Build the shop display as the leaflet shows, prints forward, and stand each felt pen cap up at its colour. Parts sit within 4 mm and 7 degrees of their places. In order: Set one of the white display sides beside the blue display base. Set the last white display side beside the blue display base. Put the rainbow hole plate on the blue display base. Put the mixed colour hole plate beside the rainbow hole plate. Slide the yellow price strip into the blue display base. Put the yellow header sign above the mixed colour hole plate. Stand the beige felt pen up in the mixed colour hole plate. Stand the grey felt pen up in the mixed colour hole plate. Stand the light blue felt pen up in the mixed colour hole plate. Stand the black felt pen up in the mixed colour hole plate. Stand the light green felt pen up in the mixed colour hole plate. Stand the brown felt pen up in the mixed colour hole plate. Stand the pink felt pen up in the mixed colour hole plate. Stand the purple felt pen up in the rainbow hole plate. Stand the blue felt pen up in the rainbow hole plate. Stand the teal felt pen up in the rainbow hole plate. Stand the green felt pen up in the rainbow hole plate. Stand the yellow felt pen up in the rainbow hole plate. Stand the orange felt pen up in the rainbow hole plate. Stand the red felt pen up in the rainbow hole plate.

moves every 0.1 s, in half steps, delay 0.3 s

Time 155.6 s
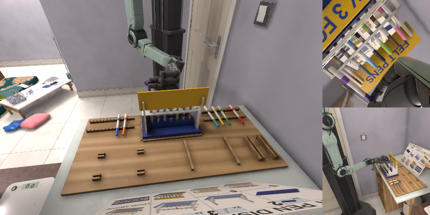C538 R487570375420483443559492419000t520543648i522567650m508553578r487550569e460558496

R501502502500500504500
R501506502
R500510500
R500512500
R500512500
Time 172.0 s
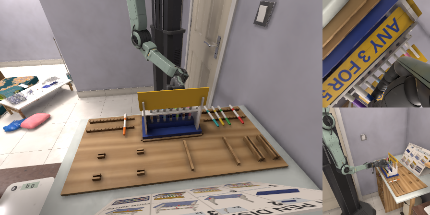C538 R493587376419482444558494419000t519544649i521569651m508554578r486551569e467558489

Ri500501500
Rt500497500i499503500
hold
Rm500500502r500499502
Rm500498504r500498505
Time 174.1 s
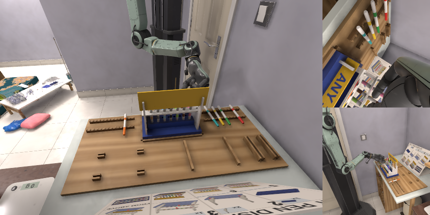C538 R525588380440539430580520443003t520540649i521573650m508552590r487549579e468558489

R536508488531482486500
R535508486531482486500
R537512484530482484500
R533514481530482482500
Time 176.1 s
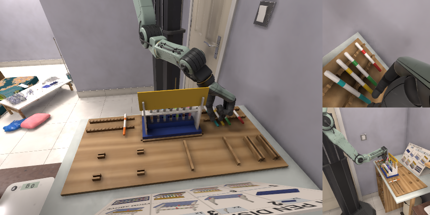C538 R554606368500596472600502506003t520540649i521573650m508552590r487549579e484547453

R501498497509528501500
R505498496511532500500
R505498496512534498500
R505498496510536498500
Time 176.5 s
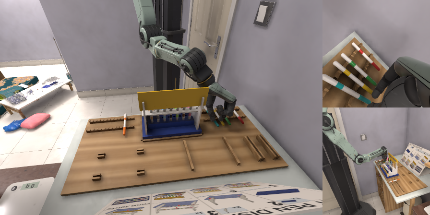C538 R555606368497597476600501495003t520540649i521573650m508552590r487549579e484547453

R504500499510536498500
R504498499510534498500
R503498497510534498500
R502498495510536498500
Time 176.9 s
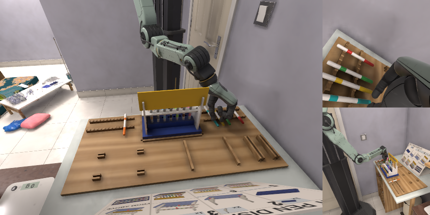C538 R556606367493599486595502469003t520540649i521573650m508552590r487549579e485547454

R501500497510536498500
R501500497510534498500
R499500496510534498500
R499500496510536498500
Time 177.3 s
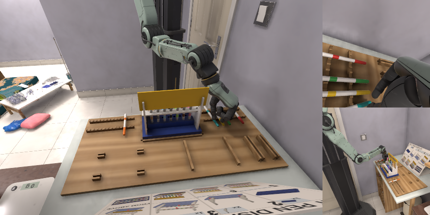C538 R556606367493600498581505442003t520540649i521573650m508552590r487549579e487547454

R499498498510536498500
R499498498510536498500
R499498498507536497500
R499498498507534497500
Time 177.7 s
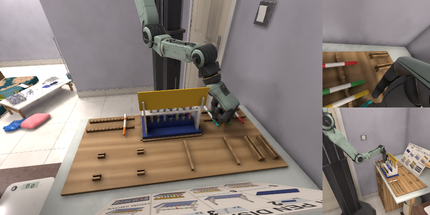C538 R556606367495600507565509425003t520540649i521573650m508552590r487549579e488546454

R502498499508534499500
R504498499508536499500
R504500500508536499500
R505500502508536499500
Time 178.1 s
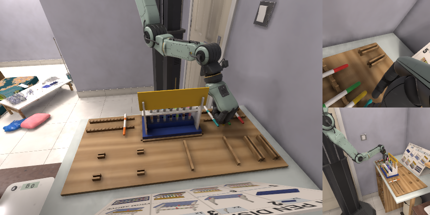C538 R556605367500599514543513411003t520540649i521573650m508552590r487549579e490545454

R505498502509536501500
R507496502506536500500
R508498503506536500500
R508500505507536502500
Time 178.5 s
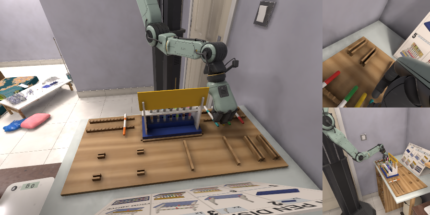C538 R557605367506598520517519403003t520540649i521573650m508552590r487549579e493544452

R508496503505536502500
R507498506505536502500
R507500506505536502500
R504500505505536502500
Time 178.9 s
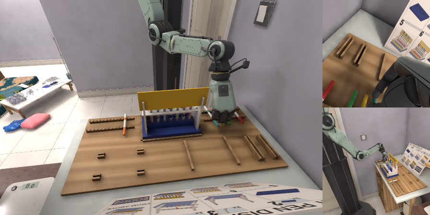C538 R559605368512597523489524404003t520540649i521573650m508552590r487549579e497541451

R504500505505536502500
R502498506503536503500
R500500506503536503500
R500500504503536503500
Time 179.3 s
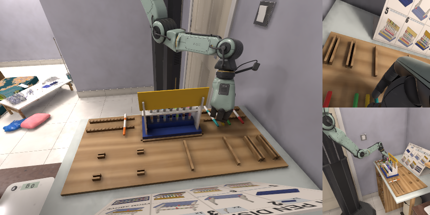C538 R561605369517596522463527411003t520540649i521573650m508552590r487549579e502538449

R500498504503536503500
R497498503503536503500
R497498503503536503500
R495496504503536503500
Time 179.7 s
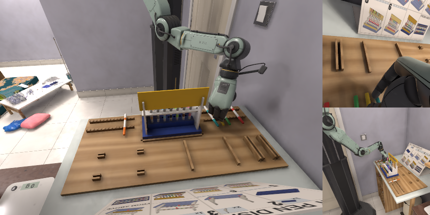C538 R561605370521596519439528426003t520540649i521573650m508552590r487549579e506535447

R494494502503536503500
R494494500503536501500
R493494498503536501500
R489498500505536502500
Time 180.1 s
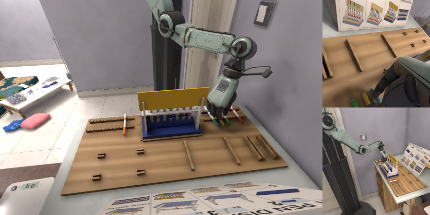C538 R560604371524596515420528447003t520540649i521573650m508552590r487549579e510530443

R485500499503534503500
R480508499503528503500
R478518500503520503500
R482518498503512501500
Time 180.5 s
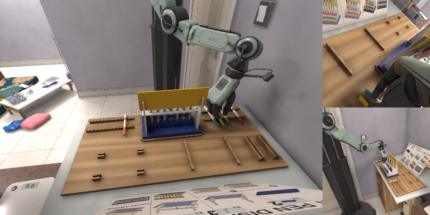C538 R558603370527596509408528474003t520540649i521573650m508552590r487549579e512526439

R491508499
hold
hold
R500504500498500501500
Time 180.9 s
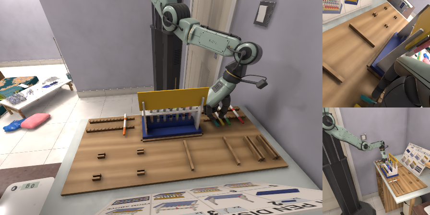C538 R555607370527596508405528485003t520540649i521573650m508552590r487549579e512524437

R498510501
R498516501
R500520500
R500520500
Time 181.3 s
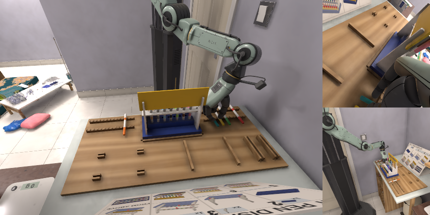C538 R554607370526596507405527484003t520540649i521573650m508552590r487549579e512524437

R500518500
R500512500
R500506500
hold
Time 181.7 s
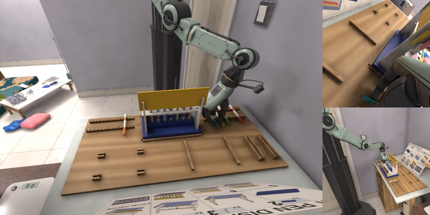C538 R554612370526596508405527484003t520540649i521573650m508552590r487549579e513522436

hold
Rt500505499i500497500
Rt500506499i501496500
Rt500506500
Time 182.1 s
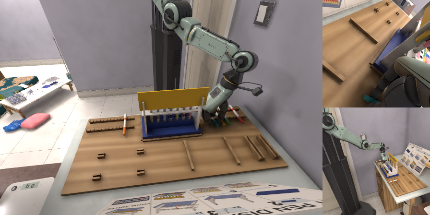C538 R554613370526596507405527484003t520540649i521572650m508552590r487549579e514522436

Rt500499500i500499500
Rt500503499i500496499m500500498r500500499
Rt501505498i501494498m500499496r500500496
R500496500
